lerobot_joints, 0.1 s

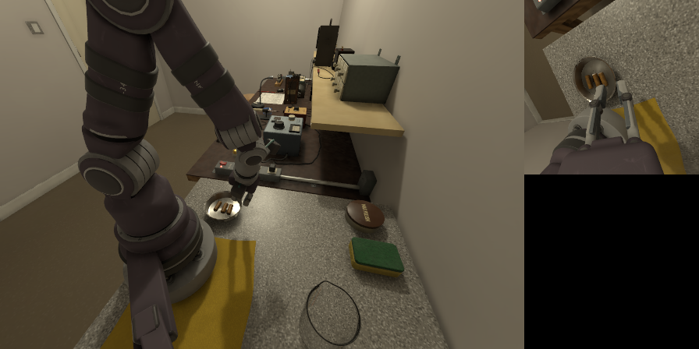R joints 37 21 13 141 -19 25 -54, 170 17 82, 5 39 -92, 62 -74 -28, 17. Camera 46 -268 398, 42 66 -63, 84 -54 0
{"j1.pos": 36.9, "j2.pos": 20.6, "j3.pos": 13.3, "j4.pos": 140.6, "j5.pos": -19.1, "j6.pos": 25.1, "j7.pos": -54.3, "grip.pos": 19}

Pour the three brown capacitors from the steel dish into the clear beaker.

{"j1.pos": 36.7, "j2.pos": 22.8, "j3.pos": 13.1, "j4.pos": 140.5, "j5.pos": -18.7, "j6.pos": 23.4, "j7.pos": -55.2, "grip.pos": 19}
